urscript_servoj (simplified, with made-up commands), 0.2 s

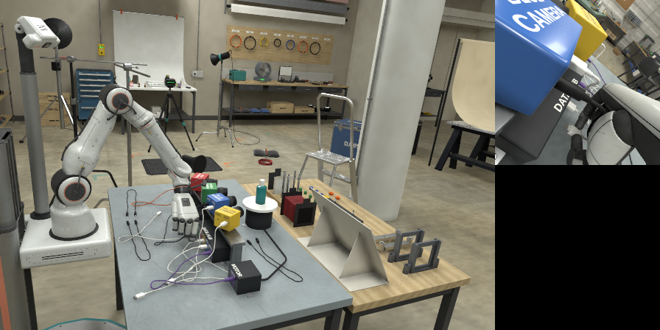R joints -14 23 123 -61 64 117, 496 -22 29, -4 2 -100, 2 -100 -2, 2, tips 23 49 155, 26 81 158, 9 64 89, -14 61 80, -31 60 73. Torso joints 509. Base. Camera 141 -1392 836, 38 87 -31, 92 -38 8
servoj([-0.2461, 0.3934, 2.1511, -1.0649, 1.1194, 2.0444])
rq_move(251)
set_thumb([0.023, 0.049, 0.155])
set_index([0.026, 0.081, 0.158])
set_middle([0.009, 0.064, 0.089])
set_ring([-0.014, 0.061, 0.080])
set_little([-0.031, 0.060, 0.073])
set_torso([0.509])
set_base([0.000, 0.000, 0.0000])

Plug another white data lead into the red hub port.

servoj([-0.2448, 0.4046, 2.1334, -1.0710, 1.1182, 2.0486])
rq_move(255)
set_thumb([0.028, 0.075, 0.141])
set_index([0.032, 0.054, 0.141])
set_base([0.000, 0.000, -0.0001])
